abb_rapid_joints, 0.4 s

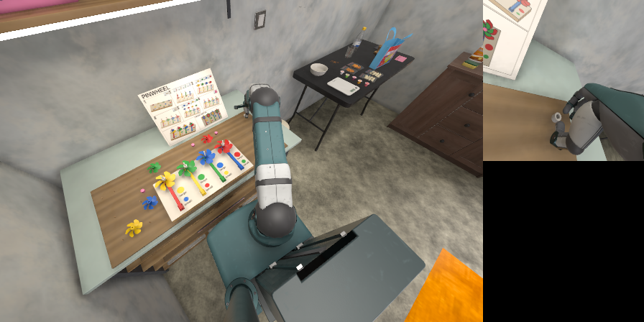R joints 26 62 67 15 0, 721 -307 22, -1 1 -100, 90 -44 -1, 10, tips 18 29 106, 17 65 108, 6 43 74. Torso joints 613. Base. Camera 2 138 752, 48 -27 -84, -49 -87 0
MoveAbsJ [26.0,61.9,66.6,15.3,0.0], vmax, fine, tool0;
g_MoveTo 10.3;
Set_thumb [17.8,28.9,106.5];
Set_index [17.4,65.2,108.2];
Set_middle [5.8,43.2,74.2];
Set_torso [612.7];
Set_base [0.0,0.0,0.0];

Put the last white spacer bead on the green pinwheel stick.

MoveAbsJ [26.3,62.5,65.7,15.0,-0.3], vmax, fine, tool0;
g_MoveTo 10.2;
Set_thumb [17.8,29.0,106.4];
Set_index [17.3,65.1,108.1];
Set_middle [5.7,43.3,74.4];
